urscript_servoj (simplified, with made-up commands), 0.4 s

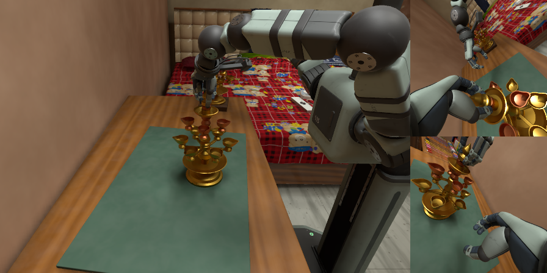R joints 149 49 45 112 40 -23 -49, 482 -178 208, -9 12 -99, 84 55 -1, 35, tips 13 16 104, 20 63 105, 5 63 105, -8 34 55. L joints 144 21 50 90 20 -46 -64, 493 17 273, 0 0 -100, -26 96 0, 19, tips 14 -21 104, 20 -53 106, 5 -51 105, -9 -36 47. Torso joints 618. Base. Camera 508 693 547, -2 -87 -50, -100 1 2
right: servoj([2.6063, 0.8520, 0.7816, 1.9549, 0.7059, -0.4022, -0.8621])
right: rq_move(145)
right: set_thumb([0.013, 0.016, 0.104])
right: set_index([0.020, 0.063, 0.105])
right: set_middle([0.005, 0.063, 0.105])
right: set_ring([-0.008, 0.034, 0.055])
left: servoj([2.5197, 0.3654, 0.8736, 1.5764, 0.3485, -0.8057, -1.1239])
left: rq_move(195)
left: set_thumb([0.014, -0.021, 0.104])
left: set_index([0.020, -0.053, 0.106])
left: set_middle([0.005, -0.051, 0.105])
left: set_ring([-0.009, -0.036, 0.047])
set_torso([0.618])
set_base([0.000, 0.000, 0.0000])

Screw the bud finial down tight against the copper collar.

right: servoj([2.6077, 0.8530, 0.7818, 1.9573, 0.7066, -0.4015, -0.8612])
right: rq_move(144)
right: set_thumb([0.013, 0.015, 0.104])
right: set_index([0.020, 0.062, 0.105])
right: set_middle([0.005, 0.063, 0.106])
left: servoj([2.4190, 0.2822, 0.8270, 1.3483, 0.1658, -1.1743, -1.4346])
left: rq_move(245)
left: set_thumb([0.013, -0.045, 0.096])
left: set_index([0.018, -0.038, 0.100])
left: set_middle([0.005, -0.041, 0.100])
set_base([0.000, 0.000, 0.0001])
